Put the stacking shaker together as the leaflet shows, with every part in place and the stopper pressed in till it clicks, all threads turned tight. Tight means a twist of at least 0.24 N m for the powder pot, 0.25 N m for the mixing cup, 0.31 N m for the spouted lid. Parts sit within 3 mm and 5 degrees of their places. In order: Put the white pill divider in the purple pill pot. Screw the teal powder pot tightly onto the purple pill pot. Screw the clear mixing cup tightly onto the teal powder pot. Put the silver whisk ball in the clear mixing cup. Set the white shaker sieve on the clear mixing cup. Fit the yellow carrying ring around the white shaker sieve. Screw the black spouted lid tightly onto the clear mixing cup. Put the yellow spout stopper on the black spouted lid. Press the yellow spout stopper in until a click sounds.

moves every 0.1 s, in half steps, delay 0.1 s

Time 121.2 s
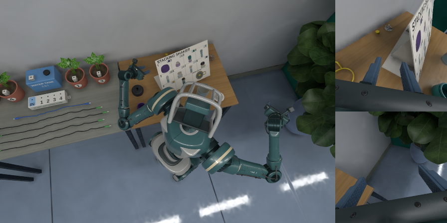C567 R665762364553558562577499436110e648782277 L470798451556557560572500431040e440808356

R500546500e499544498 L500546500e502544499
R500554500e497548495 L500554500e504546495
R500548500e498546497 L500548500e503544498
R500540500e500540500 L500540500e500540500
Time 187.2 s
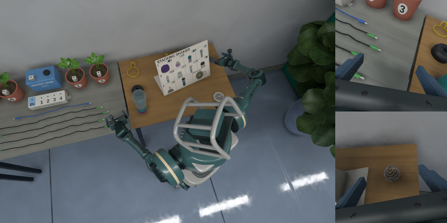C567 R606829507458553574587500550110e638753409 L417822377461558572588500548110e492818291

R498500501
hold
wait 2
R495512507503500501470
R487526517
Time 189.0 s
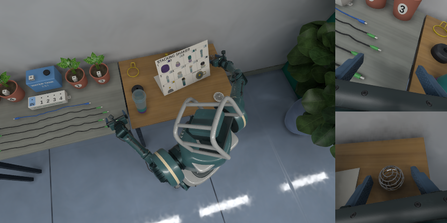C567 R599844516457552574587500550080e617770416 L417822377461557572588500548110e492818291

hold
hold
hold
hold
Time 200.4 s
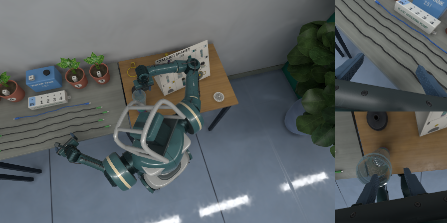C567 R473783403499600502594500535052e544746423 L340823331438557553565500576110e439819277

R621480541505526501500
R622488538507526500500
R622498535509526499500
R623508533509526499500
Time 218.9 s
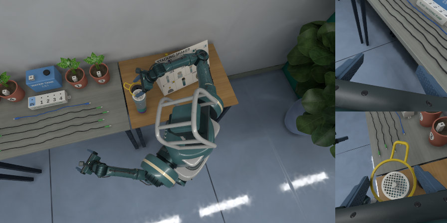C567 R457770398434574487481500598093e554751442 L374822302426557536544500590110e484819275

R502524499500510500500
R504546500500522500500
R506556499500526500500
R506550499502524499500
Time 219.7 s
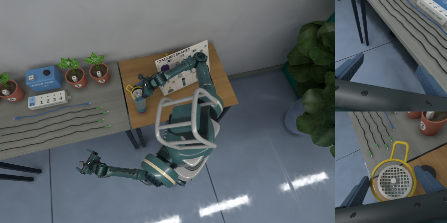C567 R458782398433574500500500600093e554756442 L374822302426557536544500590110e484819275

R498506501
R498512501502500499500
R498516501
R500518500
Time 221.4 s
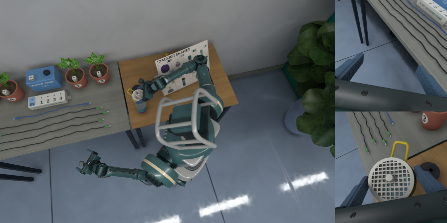C567 R457794398433574500499500600093e556761441 L374822302426557536544500590110e484819275

R502500499 L537502548502526503500e525502515
R507492500 L557502574503540505500
R514480501502500499500 L572502592504552507500
R519464510501510497500 L581504601507558508500
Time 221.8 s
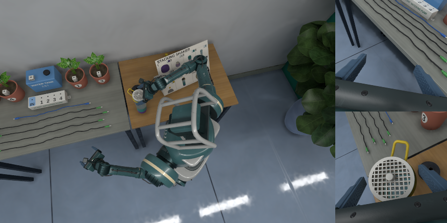C567 R458794398433574500500500600110e556761441 L381823312433555549559500581100e489820276

R517448525500524496500 L586504605508558507500e514500469
R496442549499546494500 L589502606509560504500e504500470
R472446567498566489500 L588502604509560504500e489498469
R459458577495576487500 L589504601509558504500e481498479
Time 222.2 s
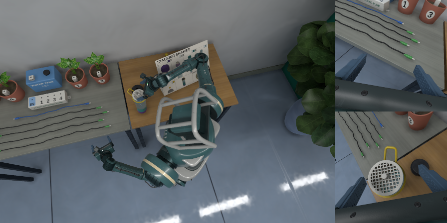C567 R461785402435576509513500599110e554756441 L398824331453550573584500554100e492820270

R461476580492578486500 L590506600508558502500
R471512586487576482500 L592504599509558499500
R480550585481572479500 L591504597509556499500
R489586573474568478500 L592506595507556500500
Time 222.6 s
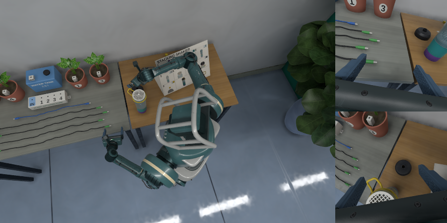C567 R453779421460584537569501573110e536753439 L420825355493544590600500508100e488820269

R495610556470566480500 L593508592506556499500
R500626539466568485500 L592508590505554497500
R499630526464572491500 L587506586505552497500
R497630515466574497500 L571506570505542497500
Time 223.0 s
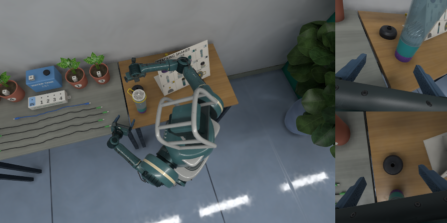C567 R451801434492596528596500529110e528761434 L440827375530540587595500467100e480819278

R495624507466572501500 L549504548503530498500
R497606502472562504500 L526502524502516499500
R496578500480548505500 L508500507
R497540499490526503500
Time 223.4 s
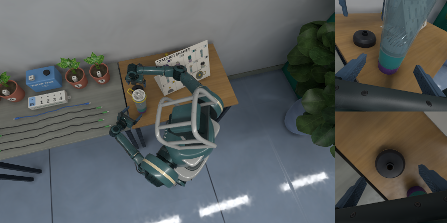C567 R451828436502600505597499477110e525773428 L452828386550537578584500446100e475816288

R497512499497508502500 L500500500500500500500
hold
hold
hold
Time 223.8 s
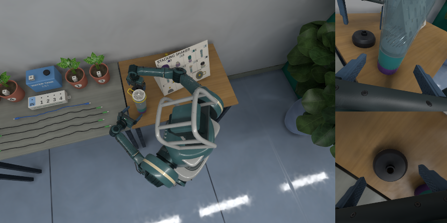C567 R450833436500600500594500466110e524775426 L452828386551537578584500446100e475816288

hold
R501520502 L507508512500500500492
R499542503 L517516525
R498556501 L527520538
R497558502501500502500 L532522546e509496523
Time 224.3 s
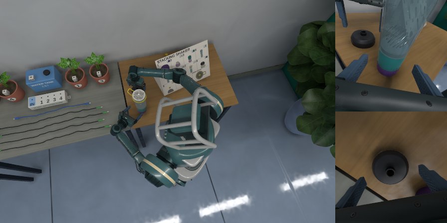C567 R450836436500600500594500466110e524776426 L453829388551537578584500446093e476816289

R498546501 L532520546e498496517
R500528500 L526516541e497496515
R499512498 L519510528
R500504500 L513506518
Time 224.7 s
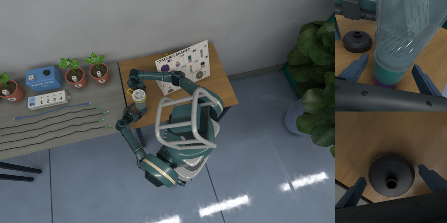C567 R450847437500600500594500466110e523780423 L460833398551538578584500445092e476815294

hold
hold
hold
hold
R500500500500500500472 L500500500500500500473
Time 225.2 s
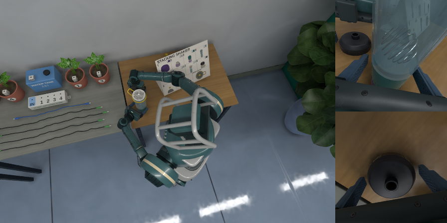C567 R450847437500600500594500466110e523780423 L462834400550537578584500445092e477815295

hold
hold
hold
hold
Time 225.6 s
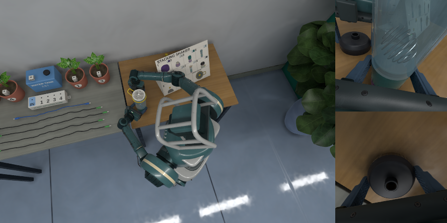C567 R450847437500600500594500466091e523780423 L462834400550538578584500445074e477815295

hold
R500498500
R500490500
R500478500500498500500e503486510
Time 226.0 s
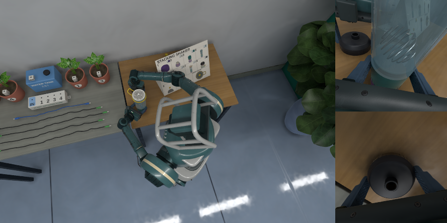C567 R450847437500600500594500466091e523780423 L462834400550538578584500445073e477815295

R505458497500484500500
R510436494500468500500
R518408492500450500500
R523390489499436498500
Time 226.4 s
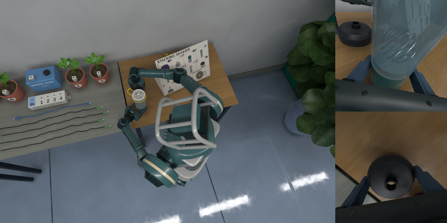C567 R451836436499600501598501482091e525776426 L462834400550538578584500445073e477814295

R525384488499428498500
R524382486499426498500
R523380484499424498500
R525380483499424498500
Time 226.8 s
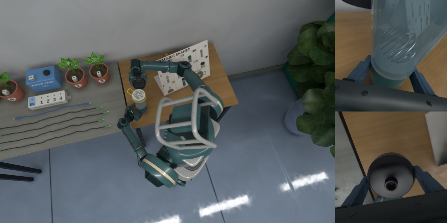C567 R457811433499600500594500535091e531767433 L462834400550538578584500445073e477814295

R525382479499424498500e510428522
R525386472500422500500e513406522
R521400453500416500500e509400516
R518424432499410498500e501418506 Le500500500
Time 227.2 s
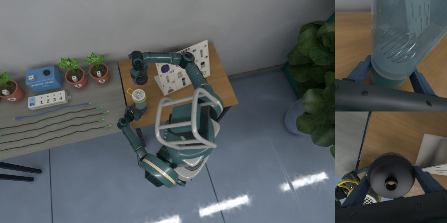C567 R461788428499600500565500576091e533752438 L462834400551538578584500445073e477815295

R510466409499408498500e484460496
R502500395499412498500e470492488
R498520409499432498500
R498520437499456498500
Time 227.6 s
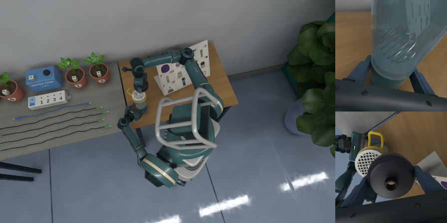C567 R464779410500600500503500600091e531741438 L462834400551538578584500445073e477814295

R497512467498478501500
R498504489
R500500500500500500500
hold
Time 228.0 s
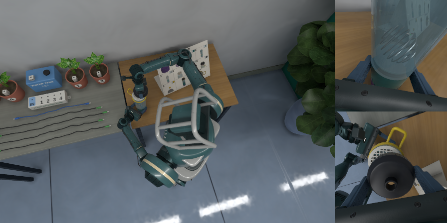C567 R463782401500600500482500598091e527743436 L462834400550538578584500445073e477815295

R497500499
R491502492
R483504487
R482510485
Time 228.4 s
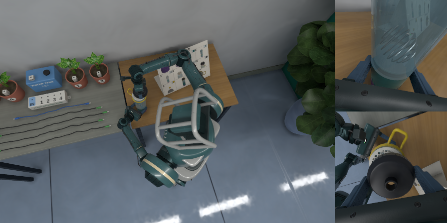C567 R462782401500600500482500598091e526743436 L462834400550538578584500446073e477815295

R486516487
R493520495
R497522499
R500520500
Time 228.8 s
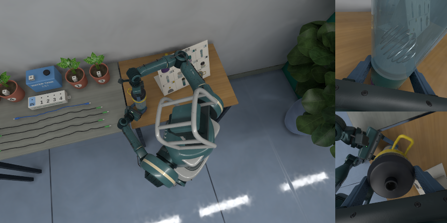C567 R459786398500600500483500598091e523744434 L462834400550538578584500445073e477815295

R500520500
R500518500
R500514500500504500500
R500508500500522500500
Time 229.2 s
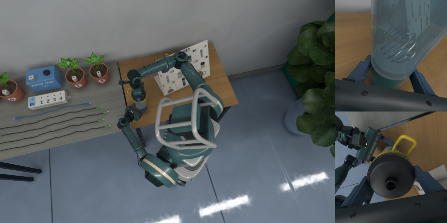C567 R459790398500600500483500599091e523746434 L462834400551538578584500445073e477815295

R501504502500546500500
R501504502502574499500
R500504500502594499500e500500500
R500504500502604499500
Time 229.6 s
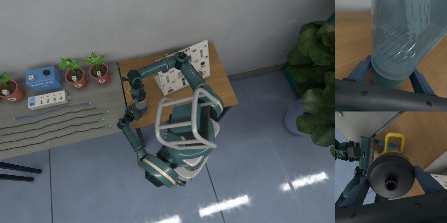C567 R459791398500600500523500597091e524747434 L462834400551537578584500445073e477815295

R501504502502606499500
R501504502500604500500
R501504502500604500500e500500500
R502502499502606499500
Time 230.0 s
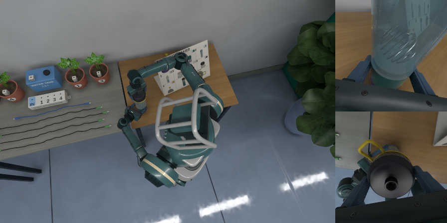C567 R459791398500600500584500554091e524748434 L462834400551537578584500445073e477814295

R502502499502606499500
R500504500502604499500
R500504500500604500500
R500504500500604500500e500500500
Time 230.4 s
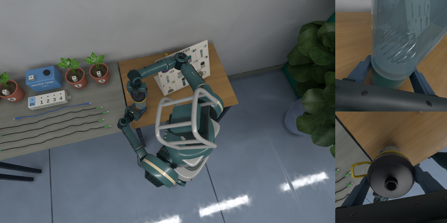C567 R459791398500600500598500479091e524748434 L462834400551537578584500445073e477814295

R500502500500604500500
R500502500500604500500
R500502500500602500500
R500502500500602500500
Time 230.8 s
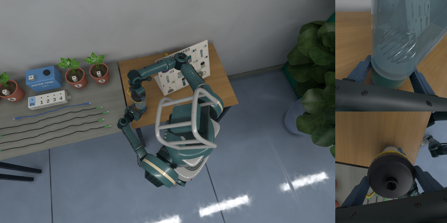C567 R459791398500600500555500416091e524749434 L462834400551537578584500445073e477815295

R500502500500604500500e500500500
R499502498500604500500
R499502498500604500500
R500502500501604502500
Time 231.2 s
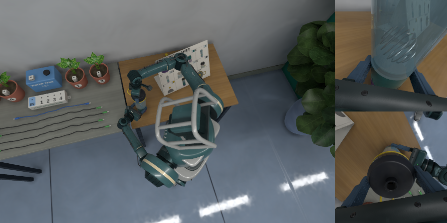C567 R460791398500600500481500402091e524749434 L462834400551538578584500445073e477815295

R500502500501602502500
R498502501500604500500e500500500
R498502501500604500500
R498502501501604502500
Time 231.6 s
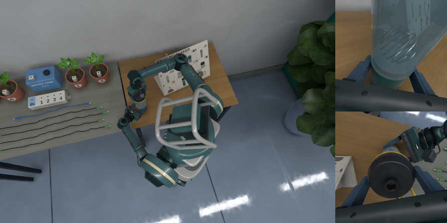C567 R459791398500600500418500442091e523750434 L462834401551538577584500445073e477814295

R500502500501604502500
R498502501500604500500
R498502501500600500500e500500500
R500502500501582502500
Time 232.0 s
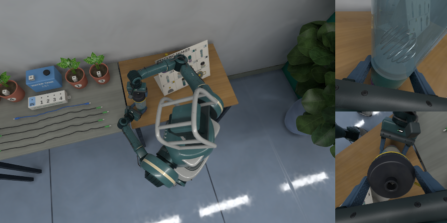C567 R459791398500600500400500506091e523752433 L462834401551538578584500445073e477814295

R500502500501560502500
R498502501500532500500
hold
hold
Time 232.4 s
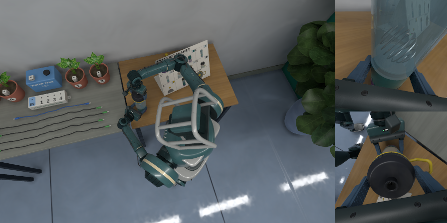C567 R459791398500600500413501550091e523752433 L462834401551538578584500445073e477814295

R500502500500500500519
hold
hold
hold
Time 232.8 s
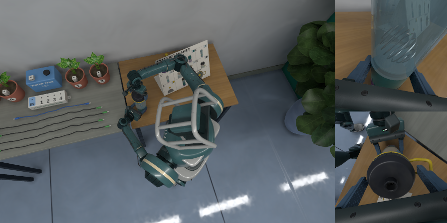C567 R459792398501600500413501550104e523752433 L462834400551538578584500445073e477815295

R500498500500496500500
R500498500500476500500
R500500500500452500500
R500500500500426500500
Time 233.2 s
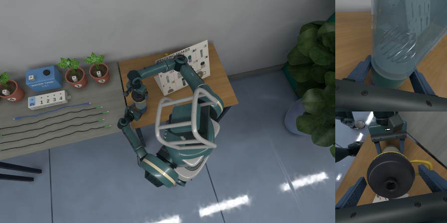C567 R459792398501600500410501544110e523752433 L462834400550538578584500445073e477815295

R500500500500408500500
R500500500500400500500
R501500502500396500500
R501500502500396500500e501490502
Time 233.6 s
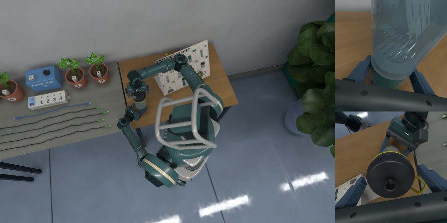C567 R459792398500600500404500472110e523752433 L462834400550538578584500445073e477815295

R500500500499396498500
R500500500499398498500
R500500500500398500500
R500500500500396500500
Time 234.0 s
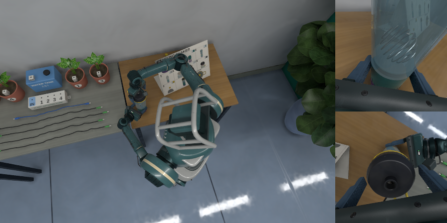C567 R459792398500600500451500413110e523750434 L462834400550538578584500445073e477815295

R500500500500396500500e501490502
R498500501500396500500
R498500501500396500500
R500500500499396498500
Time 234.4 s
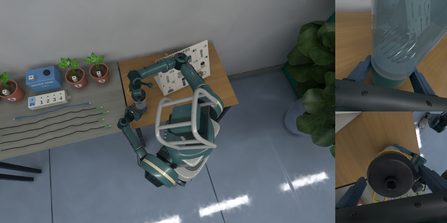C567 R459792398500600500516500401110e524749434 L462834400550538578584500446073e477815295

R500500500499400498500
R500500500500418500500
R500500500500442500500
R501500502500470500500
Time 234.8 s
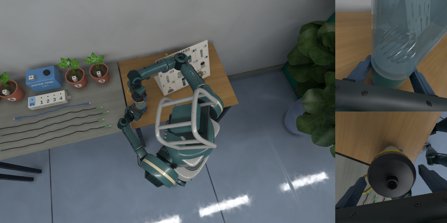C567 R459792398500600500577500436110e524749434 L462834400550538578584500445073e477815295

R500500500500490500500
R500500500
hold
R500500500500500500472
hold
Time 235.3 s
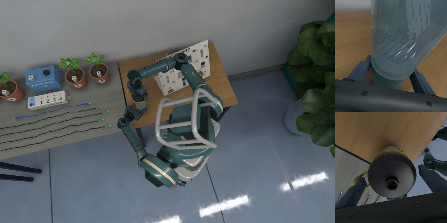C567 R459792398500600500585500447110e524749434 L462834400550538578584500446073e477815295

hold
hold
hold
hold
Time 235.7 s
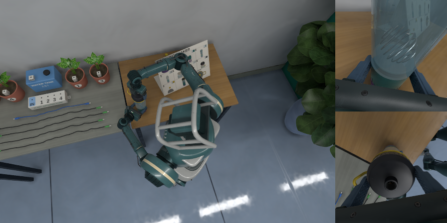C567 R459792398500600500585500447091e524749434 L462834400550538578584500446073e477815295

R500500500500504500500
R500500500500524500500e504494502
R500500500501548502500
R500500500501574502500
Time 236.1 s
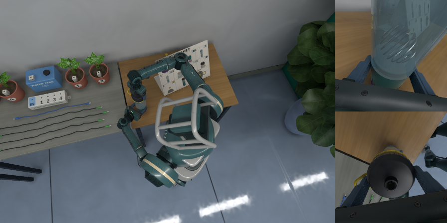C567 R459792398500600500578500437091e524749434 L462834400551538578584500445073e477815295

R500500500500590500500
R498500501500598500500
R500500500501600502500
R500500500501602502500e500498500
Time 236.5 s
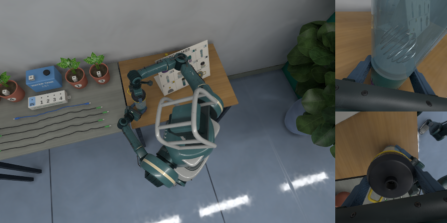C567 R459792398500600500522500402091e524750434 L462834401551538578584500445073e477815295

R500500500501602502500
R498500501501600502500
R498500501501602502500
R498500501503602501500
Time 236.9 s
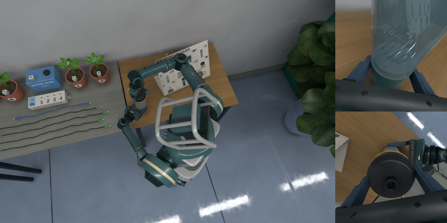C567 R459792398500600500449500414091e524750434 L462834400551538578584500445073e477814295

R500500500503598501500e500502500
R500500500501588502500
R500500500501576502500
R498500501503566501500
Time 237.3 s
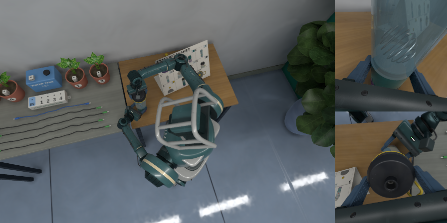C567 R459792398500600500406500465091e524751434 L462834400551537577583500445073e477815295

R498500501503556501500
R498500501501548502500
R498500501501538502500e504496502
R499500503503526501500
